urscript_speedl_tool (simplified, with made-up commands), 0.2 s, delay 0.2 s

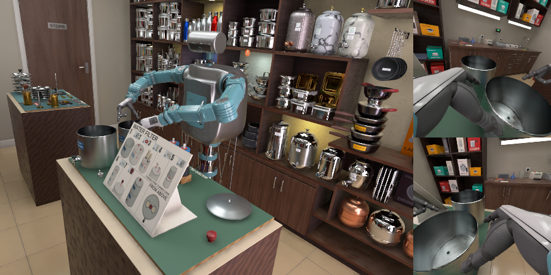R -422 452 1494, 40 74 -54, -80 0 -59, 71, tips 16 -13 123, 15 104 124, 6 43 75. L -301 453 1332, -46 64 62, 80 0 60, 72, tips 15 12 123, 15 -105 124, 7 -44 74. Base. Camera 632, 2 34 94, 100 -7 0

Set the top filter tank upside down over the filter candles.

right: speedl(in_tool([-0.059, -0.002, 0.089, 0.00, 0.00, 0.00]), a=5)
right: rq_move(66)
right: set_thumb([0.000, 0.000, 0.000])
right: set_index([0.000, 0.000, 0.000])
right: set_middle([0.000, 0.000, 0.000])
left: speedl(in_tool([-0.071, 0.002, 0.079, 0.00, 0.00, 0.00]), a=5)
left: rq_move(65)
left: set_thumb([0.000, 0.000, 0.000])
left: set_index([0.000, 0.000, 0.000])
left: set_middle([0.000, 0.000, 0.000])
set_base([0.000, 0.000, 0.00])
